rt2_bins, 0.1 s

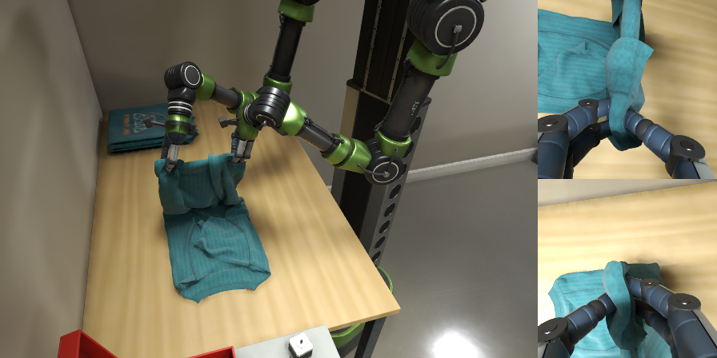R 580 -174 1078, 34 -7 -94, -37 -93 -7, 2, tips 0 -15 144, 12 4 147, -12 5 147. L 410 -104 1077, 26 -26 -93, -36 -92 16, 1, tips 0 3 145, 12 -17 146, -12 -14 146. Base. Camera 878 641 1716, -48 -60 -64, -79 62 1

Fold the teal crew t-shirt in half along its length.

0 130 134 123 127 133 128 255 128 128 128 128 128 128 128 128 128 130 134 123 129 131 128 255 128 128 128 128 128 128 128 128 128 128 128 128
